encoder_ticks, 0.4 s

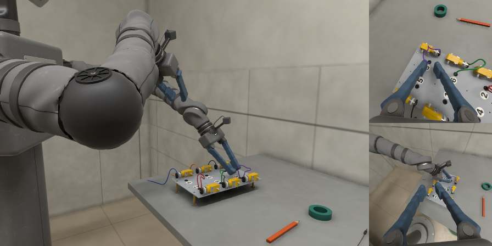R joints 78 32 -60 127 -135 83 8, 471 59 353, 39 69 -61, 87 -50 0, 26. L joints 89 41 -113 93 -125 37 12, 679 155 76, 53 -34 -77, -68 -71 -16, 18. Camera 441 -742 402, 6 98 -17, 100 -7 0
2937,2416,1362,3493,512,2988,2142,26,3064,2520,767,3106,625,2466,2187,18

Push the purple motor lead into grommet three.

2938,2416,1361,3493,512,2988,2143,26,3173,2600,755,3254,631,2548,2190,18
